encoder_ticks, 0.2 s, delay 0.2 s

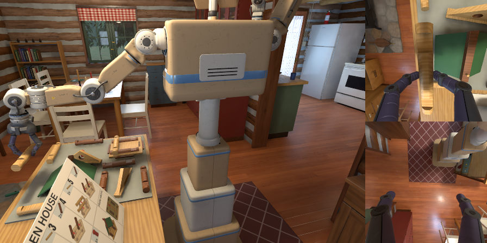R joints -3 146 20 118 -64 53 53, 283 -375 545, 0 0 -100, 0 100 0, 126, tips 0 -74 146, 0 74 147. L joints -3 46 95 50 14 -88 -17, -25 807 188, 0 12 -99, 1 -99 -12, 24, tips 0 21 145, 0 -20 146. Torso joints 748. Base. Camera -867 344 635, 89 -21 -40, -24 -97 -1
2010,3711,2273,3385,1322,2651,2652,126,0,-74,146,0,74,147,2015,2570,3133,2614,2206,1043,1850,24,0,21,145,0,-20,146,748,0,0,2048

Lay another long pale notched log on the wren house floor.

2011,3712,2274,3386,1322,2651,2653,126,0,-74,146,0,74,147,2038,2331,2989,2965,2277,917,1904,9,0,-2,136,0,12,130,748,0,0,2048
